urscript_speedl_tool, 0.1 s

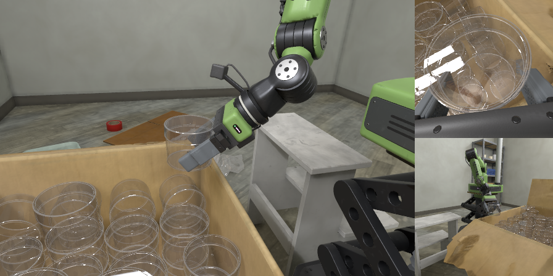R -20 250 488, -75 66 8, 11 0 99, 88. Camera 859, 1 42 91, 100 -3 0

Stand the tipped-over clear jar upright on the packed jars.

speedl(in_tool([0.032, -0.174, 0.160, 0.27, 0.00, -0.23]), a=5)
rq_move(42)
